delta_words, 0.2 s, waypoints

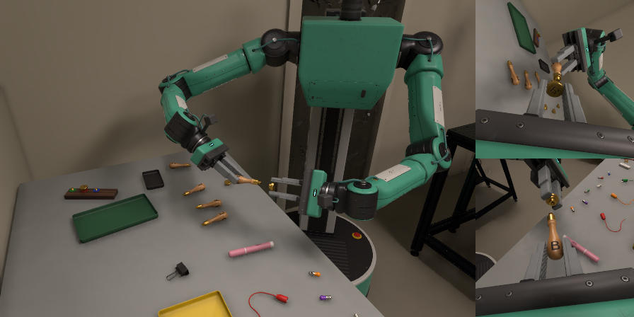R -3 480 790, 75 50 -44, -42 -16 -89, 23. L 97 478 739, -90 9 42, 18 -81 56, 24. Camera 642, 0 47 88, 100 0 0

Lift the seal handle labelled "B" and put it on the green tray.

R right 0 close 22 L left 6 up 1 away 7 cw 1 tipright 1 close 24
